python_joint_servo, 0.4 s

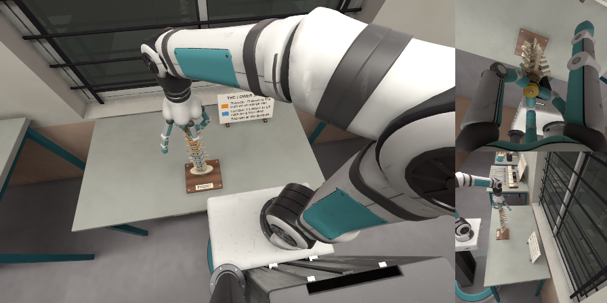R joints -39 -9 121 0 67 165, 352 238 385, 0 0 -100, -58 -82 0, 19, tips 0 -18 133, 100 -33 140, 10 14 132, -11 14 132, -89 -29 145. Torso joints 653. Base. Camera 5 178 861, 47 -8 -88, -16 -99 0
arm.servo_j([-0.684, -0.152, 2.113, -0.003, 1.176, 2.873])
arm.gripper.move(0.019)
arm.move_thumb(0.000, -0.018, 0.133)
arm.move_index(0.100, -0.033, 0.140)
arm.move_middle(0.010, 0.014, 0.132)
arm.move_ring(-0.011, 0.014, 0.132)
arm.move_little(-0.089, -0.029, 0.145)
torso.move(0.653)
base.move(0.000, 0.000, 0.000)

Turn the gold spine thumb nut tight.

arm.servo_j([-0.684, -0.151, 2.110, -0.003, 1.179, 2.700])
arm.gripper.move(0.022)
arm.move_thumb(0.000, -0.019, 0.132)
arm.move_index(0.099, -0.032, 0.141)
arm.move_middle(0.012, 0.016, 0.132)
arm.move_ring(-0.012, 0.016, 0.131)
